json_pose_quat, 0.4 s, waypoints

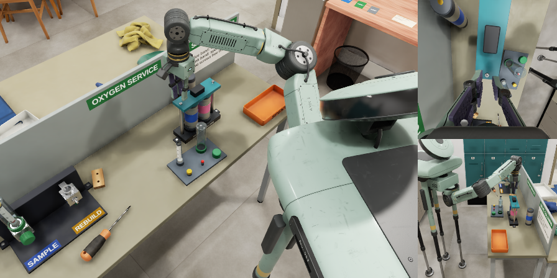R 617 297 223, 1 0 -100, -79 -62 0, 19. Base. Camera -168 407 961, 61 -16 -78, -23 -97 3
{"arm": {"position": [0.617, 0.297, 0.223], "rotation": [0.000, 0.899, -0.438, 0.004], "gripper": 0.019}, "base": [0.000, 0.000, 0.000]}

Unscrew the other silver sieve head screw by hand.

{"arm": {"position": [0.615, 0.299, 0.208], "rotation": [0.001, 0.777, -0.629, 0.001]}, "base": [0.000, 0.000, -0.001]}
